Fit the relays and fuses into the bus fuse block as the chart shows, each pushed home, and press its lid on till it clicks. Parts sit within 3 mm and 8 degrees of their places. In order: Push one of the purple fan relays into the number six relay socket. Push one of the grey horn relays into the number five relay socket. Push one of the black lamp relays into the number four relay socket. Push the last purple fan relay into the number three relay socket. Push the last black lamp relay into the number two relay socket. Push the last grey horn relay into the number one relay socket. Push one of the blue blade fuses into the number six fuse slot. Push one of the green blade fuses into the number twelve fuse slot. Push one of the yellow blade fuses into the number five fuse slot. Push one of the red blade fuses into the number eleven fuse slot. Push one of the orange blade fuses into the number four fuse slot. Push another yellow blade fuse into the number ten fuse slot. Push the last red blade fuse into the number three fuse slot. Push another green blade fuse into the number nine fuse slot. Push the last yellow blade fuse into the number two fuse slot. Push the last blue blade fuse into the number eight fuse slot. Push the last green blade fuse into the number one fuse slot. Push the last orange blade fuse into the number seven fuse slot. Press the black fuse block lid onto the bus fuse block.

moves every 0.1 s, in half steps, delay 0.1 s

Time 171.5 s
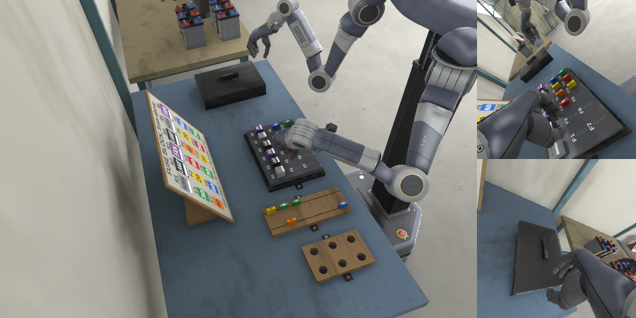C548 R504707578500600500405500530030t515525624i521569625m504569625r488570622l472572609e564715541 L524724446499600501527501404016t515469624i524438625m506438625r490459562l478460555e597696393

L505502399r500500502l501500504e525486472
L503504399498498499500r500500502l500500502e521482473
L503514405e518488480
L504528416500498500500e516494488
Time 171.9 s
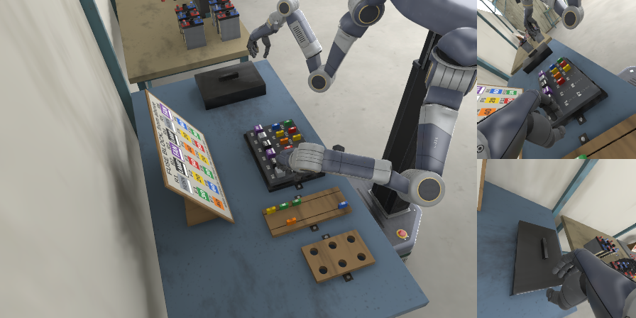C548 R504707578500600500405500530030t515525624i521569625m504569625r488570622l472572609e564715541 L525724423499600500529500404016t515469624i524438625m506438625r490460566l479461559e602694388

L504540445
L502542478
L501528496498500499500
hold
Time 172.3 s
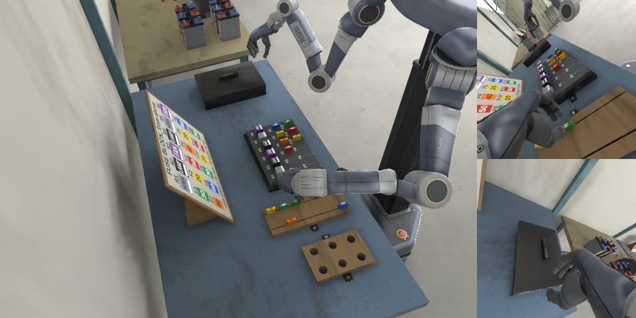C548 R504707578500600500405500530030t515525624i521569625m504569625r488570622l472572609e564715541 L526732414500600501529501404016t515469624i524438625m506438625r490460566l478461560e604695388

hold
hold
hold
L504516499
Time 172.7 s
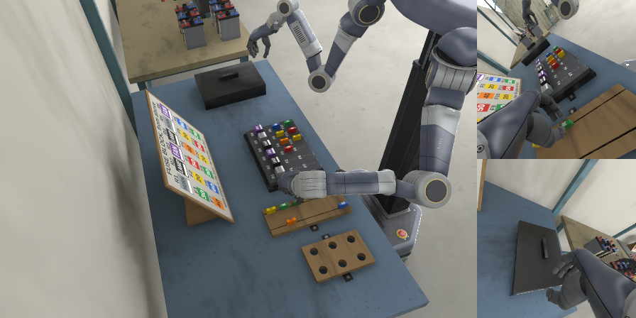C548 R504707578500600500405500530030t515525624i521569625m504569625r488570622l472572609e564715541 L525732414500600500529500404016t515469624i524438625m506438625r490460566l478461560e604695388

L506530500t500497500i500503500m501503500
L504534499t500496500i500504500m501504500
L502530501m500504500
L502518501t500496500i500504500m500504500
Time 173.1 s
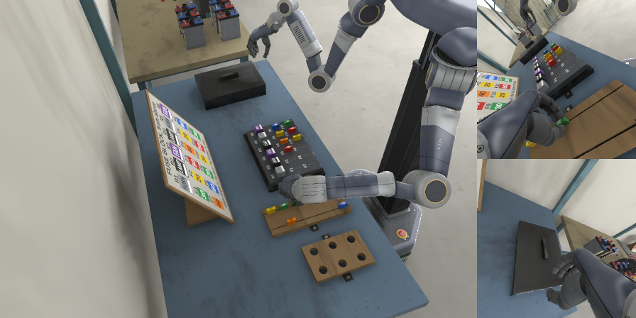C548 R504707578500600500405500530030t515525624i521569625m504569625r488570622l472572609e564715541 L526739413500600500529500404009t515466624i524441625m507441625r490460566l478461560e605697389

Lt500497500i500504500m500504500
L502502501t500496500i500504500m500502500
Lt500496499i499501499
Lt501488496i499504498m499505497r500500498l501500498
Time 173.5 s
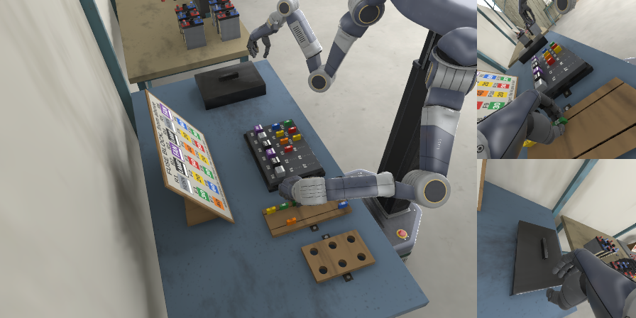C548 R504707578500600500405500530030t515525624i521569625m504569625r488570622l472572609e564715541 L526739413500600500529500404006t515464625i524443626m507443626r490460566l478461560e605697390

Lt502481492i498508496m499509495r500500497
Lt502481492i498510496m499510495l501500497
Lt502481492i498511496r500500497
L502498501r500500497l501500498
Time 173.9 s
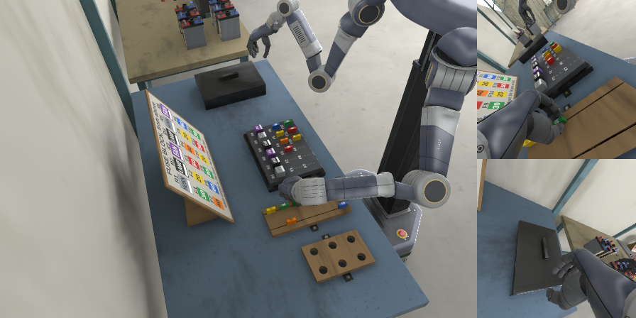C548 R504707578500600500405500530030t515525624i521569625m504569625r488570622l472572609e564715541 L526740413500600500529500404004t515462624i523443625m506444625r490460563l479461557e605697390

L502480501l501500498
L502454501m500510495r500500497l500500498
L503428505e492474479
L504414516i498510496r500499497l500500498
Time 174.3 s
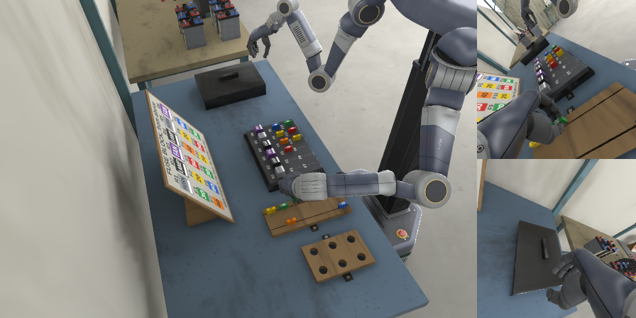C548 R504707578500600500405500530030t515525624i521569625m504569625r488570622l472572609e564715541 L526730414500600500529500404004t515462624i524444625m507444625r490460560l479461554e605694387

L512434550
L519468585502502501500r500499498l500499498
L520490602
L521498604e494518521
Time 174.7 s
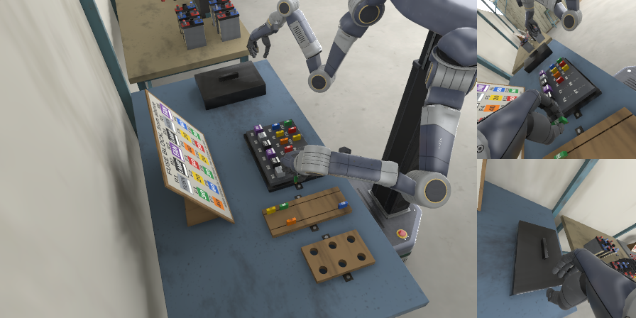C548 R504707578500600500405500530030t515525624i521569625m504569625r488570622l472572609e564715541 L529721429499600500529501404004t515462624i524444625m507444625r490459557l478460552e603696389

L521502604r500499499l500499499e492516521
L521502604502500499500e487516523
L521502604e482516526
L521504604r500499499e477514527
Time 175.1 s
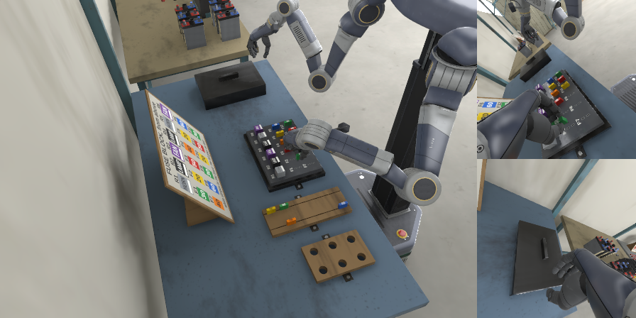C548 R504707578500600500405500530030t515525624i521569625m504569625r488570622l472572609e564715541 L533721452500600501529501404004t515462624i524444625m507444625r490458556l478459551e600699394

L520514600502502501500
L519524589
L515538556501500502500
L506544523
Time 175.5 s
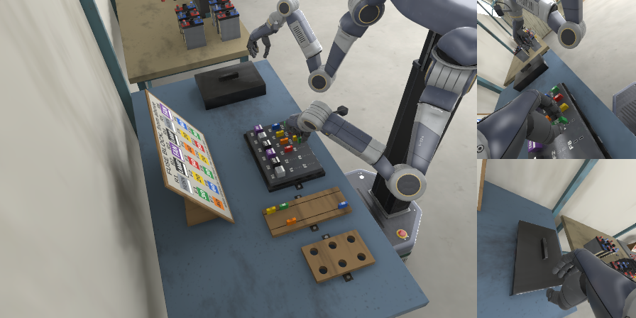C548 R504707578500600500405500530030t515525624i521569625m504569625r488570622l472572609e564715541 L536726471500600501528501404004t515462624i524444625m507444625r490457556l478459551e597703400

L503530505
L502512501
hold
hold
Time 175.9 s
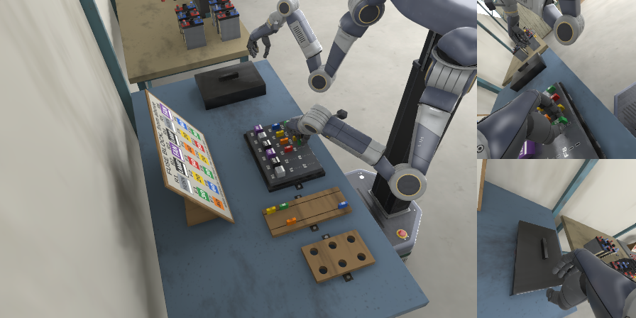C548 R504707578500600500405500530030t515525624i521569625m504569625r488570622l472572609e564715541 L536729471499600502528502404004t515462624i524444625m507444625r490457556l478459551e599704401

L502504501
L502508501500498500500
L502510501
L502510501
L502512499
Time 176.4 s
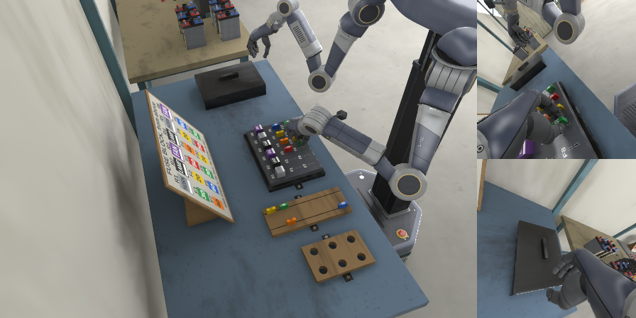C548 R504707578500600500405500530030t515525624i521569625m504569625r488570622l472572609e564715541 L536731471499600502529502404004t515462624i524444625m507444625r490457556l478459551e600705402

L501512498
L501510498
hold
hold
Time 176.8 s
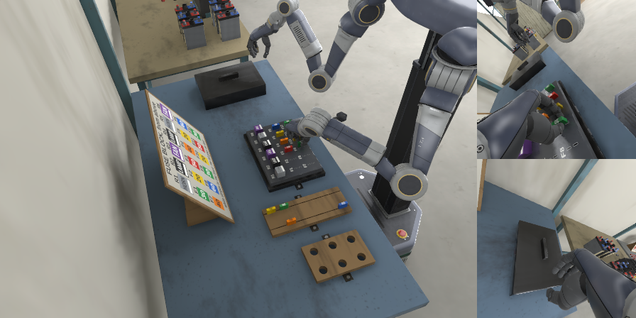C548 R504707578500600500405500530030t515525624i521569625m504569625r488570622l472572609e564715541 L536732471499600502529502404004t515462624i524444625m507444625r490457556l478459551e600706402

L502514501
L502522501
L502524499
L502526499
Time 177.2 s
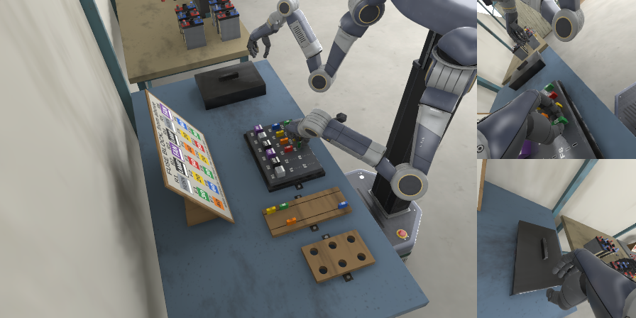C548 R504707578500600500405500530030t515525624i521569625m504569625r488570622l472572609e564715541 L536733472499600502529502404003t515462623i524444625m507444624r490457556l478459551e601706403

hold
hold
L500510500t502485495i499507498m499507498
L502502501t500495498i500502499m500502499
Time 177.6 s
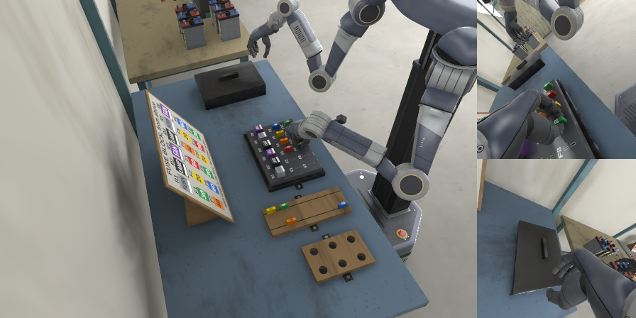C548 R504707578500600500405500530030t515525624i521569625m504569625r488570622l472572609e564715541 L536734471499600502529502404003t515463623i523444625m507444624r490457556l478459551e601706403

L502498501t500501500i500499500m500499500
L502492501t500502500i500498500m500498500e492492491
L501468498t500503500i500497500m500497500
L497448491i500497500
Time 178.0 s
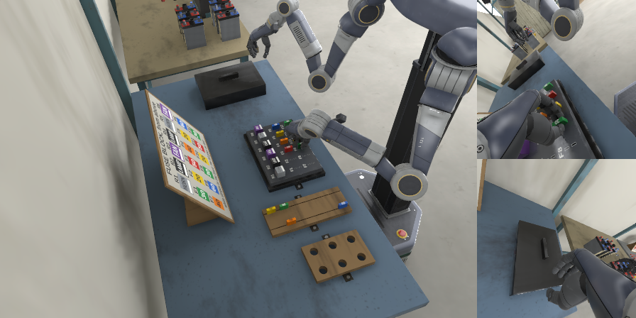C548 R504707578500600500405500530030t515525624i521569625m504569625r488570622l472572609e564715541 L536733471500600502529502404008t515465624i524442625m507442625r490457556l478459551e599705401

L481454459t500502500m500497500r500500501l500500501
L465472427t500502500i500498500r500500503l500500503
L456490408i500498500m499498500r500501504l500501503
L454498403t500502501r500502507l501502505
